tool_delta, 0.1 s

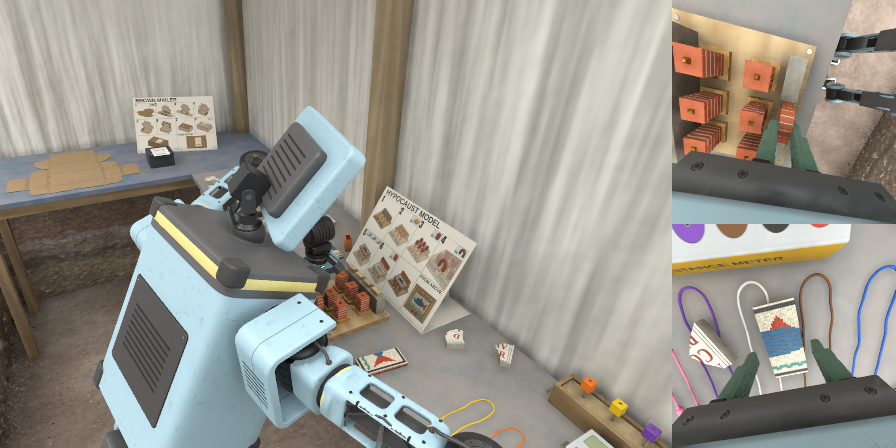R 517 840 360, -1 100 -1, 60 0 -80, 72. L -25 804 1041, 1 100 0, -87 1 -49, 18. Base. Camera 1738, 2 48 88, 100 -4 0

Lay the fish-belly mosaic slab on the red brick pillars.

R501500522500501500500 L500500509500500500492 B500500500
